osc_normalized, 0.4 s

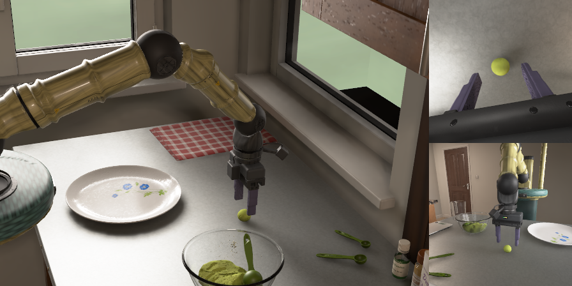R 662 63 50, -1 1 -100, 0 -100 -1, 66. Camera 27 -1303 943, 34 83 -44, 93 -37 2

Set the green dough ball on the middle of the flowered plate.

[0.003, -0.002, -0.182, 0.000, 0.000, 0.000, -0.20]
